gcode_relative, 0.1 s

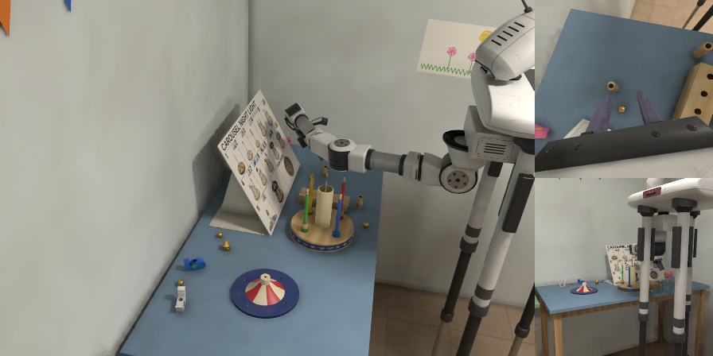R 702 -427 930, -45 -25 -86, -49 87 0, 44. Base. Camera 508 1432 1912, 18 -84 -51, -97 -23 3

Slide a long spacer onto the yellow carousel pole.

G91 G1 X-6.9 Y-11.7 Z-10.8 A0.0 B0.0 C-1.4 S43.5
